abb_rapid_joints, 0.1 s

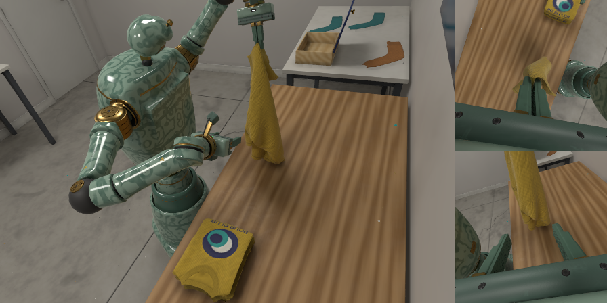R joints 94 68 -71 108 -62 73 -73, 458 -177 355, 5 87 -48, 100 -5 1, 66. L joints 154 30 -111 81 -70 100 115, 475 106 525, 19 -36 -91, -98 -14 -15, 2. Torso joints 307. Base. Camera 823 -807 947, -38 64 -66, 91 40 -13
T_ROB_R: MoveAbsJ [93.9,67.5,-71.5,108.4,-61.7,72.7,-73.0], vmax, fine, tool0;
T_ROB_R: g_MoveTo 66.3;
T_ROB_L: MoveAbsJ [154.2,29.5,-111.4,81.4,-70.0,99.5,115.3], vmax, fine, tool0;
T_ROB_L: g_MoveTo 2.4;
Set_torso [306.6];
Set_base [0.0,0.0,0.0];

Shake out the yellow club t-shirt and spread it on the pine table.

T_ROB_R: MoveAbsJ [92.4,67.7,-71.2,111.7,-61.4,66.1,-67.9], vmax, fine, tool0;
T_ROB_L: MoveAbsJ [153.6,29.3,-111.4,80.3,-69.3,98.0,120.7], vmax, fine, tool0;
T_ROB_L: g_MoveTo 0.0;
Set_base [0.0,0.1,0.0];
